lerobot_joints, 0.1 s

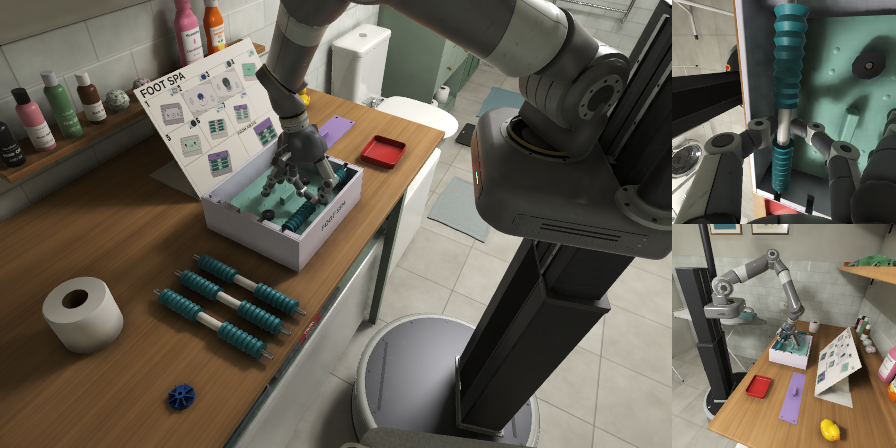R joints -28 59 -46 110 34 67 -50, 471 -54 98, -29 10 -95, 90 -30 -31, 13, tips 0 -19 177, 30 126 155, 0 17 176, -30 126 155. Torso joints 921. Base. Camera 317 683 731, 10 -71 -69, -98 -19 6
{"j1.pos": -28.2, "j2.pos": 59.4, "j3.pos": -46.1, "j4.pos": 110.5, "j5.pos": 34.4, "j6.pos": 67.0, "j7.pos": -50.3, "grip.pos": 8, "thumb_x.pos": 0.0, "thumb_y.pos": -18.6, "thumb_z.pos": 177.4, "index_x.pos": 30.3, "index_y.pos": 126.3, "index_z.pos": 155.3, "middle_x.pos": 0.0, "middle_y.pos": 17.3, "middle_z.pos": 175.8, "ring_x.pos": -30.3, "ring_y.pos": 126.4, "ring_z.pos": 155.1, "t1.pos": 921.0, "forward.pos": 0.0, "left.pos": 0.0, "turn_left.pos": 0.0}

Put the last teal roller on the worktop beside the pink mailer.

{"j1.pos": -28.1, "j2.pos": 59.5, "j3.pos": -46.1, "j4.pos": 110.4, "j5.pos": 34.5, "j6.pos": 66.9, "j7.pos": -50.3, "grip.pos": 0, "thumb_x.pos": 0.0, "thumb_y.pos": -6.7, "thumb_z.pos": 173.3, "index_x.pos": 30.3, "index_y.pos": 125.9, "index_z.pos": 155.7, "middle_x.pos": 0.0, "middle_y.pos": 10.0, "middle_z.pos": 173.4, "ring_x.pos": -30.3, "ring_y.pos": 126.5, "ring_z.pos": 155.0, "t1.pos": 920.9, "forward.pos": -0.1, "left.pos": 0.0, "turn_left.pos": 0.0}
